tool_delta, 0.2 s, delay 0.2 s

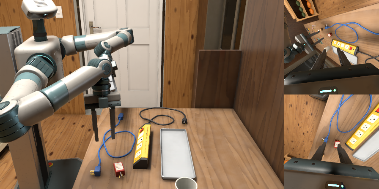R -145 532 818, 3 98 -21, 96 3 28, 50. L -131 450 1061, 27 56 -79, 15 78 61, 46. Camera 666, 0 40 92, 100 1 0

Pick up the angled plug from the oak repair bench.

R505472538504496529500 L532489523515496502500
